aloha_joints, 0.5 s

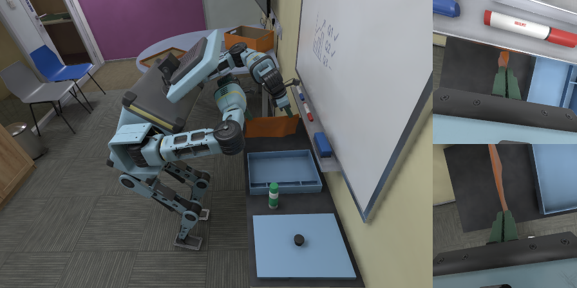R joints 131 -2 -80 102 73 -99 93, 444 109 176, 42 8 -90, 16 -99 -1, 2. L joints 144 28 -102 93 -97 80 -106, 628 139 174, 42 6 -91, 15 -99 0, 2. Torso joints 296. Base. Camera 563 -837 855, -23 72 -65, 97 20 -13
[2.512, 0.494, -1.775, 1.622, -1.689, 1.388, -1.855, 0.02, 2.286, -0.040, -1.391, 1.783, 1.278, -1.736, 1.621, 0.02, 0.296, 0.000, 0.000, 0.000]

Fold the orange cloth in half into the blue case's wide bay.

[2.479, 0.180, -1.761, 1.337, -1.672, 1.395, -1.825, 0.01, 2.241, 0.271, -1.352, 2.019, 1.292, -1.747, 1.532, 0.00, 0.296, 0.000, 0.000, 0.000]
